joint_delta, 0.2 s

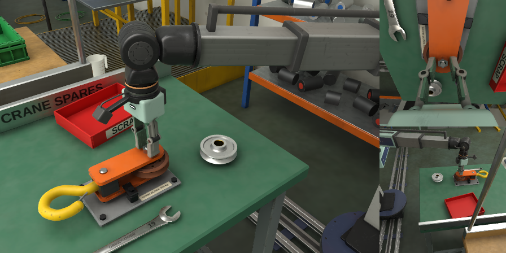R joints 24 96 173 173 0 -96 149, 780 -330 95, 0 0 -100, 12 -99 0, 28. Torso joints 603. Base. Camera 1075 203 581, -49 -64 -59, -79 61 0

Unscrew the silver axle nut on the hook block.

R500500500500500500505481 B500500500
